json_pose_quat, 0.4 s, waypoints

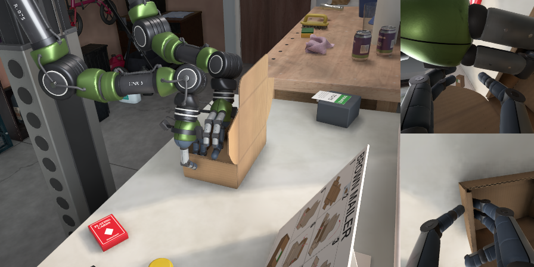R 501 -137 63, 2 23 -97, 7 97 23, 9, tips 0 -13 146, 12 13 147, -12 13 147. L 567 -159 132, 12 -89 -43, -6 43 -90, 40, tips 0 29 145, 12 -28 147, -12 -28 147. Base. Camera 884 -858 607, -39 78 -49, 91 40 -8
{"right": {"position": [0.501, -0.137, 0.063], "rotation": [0.006, 0.036, 0.993, 0.114], "gripper": 0.009, "thumb": [0.000, -0.013, 0.146], "index": [0.012, 0.013, 0.147], "middle": [-0.012, 0.013, 0.147]}, "left": {"position": [0.567, -0.159, 0.132], "rotation": [0.035, -0.058, 0.845, -0.531], "gripper": 0.040, "thumb": [0.000, 0.029, 0.145], "index": [0.012, -0.028, 0.147], "middle": [-0.012, -0.028, 0.147]}, "base": [0.000, 0.000, 0.000]}

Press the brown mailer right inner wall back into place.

{"right": {"position": [0.500, -0.137, 0.062], "gripper": 0.000, "thumb": [0.000, 0.004, 0.137], "index": [0.012, 0.000, 0.141], "middle": [-0.012, 0.000, 0.142]}, "left": {"position": [0.567, -0.159, 0.107], "rotation": [0.037, -0.056, 0.842, -0.535], "gripper": 0.039, "thumb": [0.000, 0.029, 0.146], "index": [0.012, -0.029, 0.147], "middle": [-0.012, -0.029, 0.147]}}
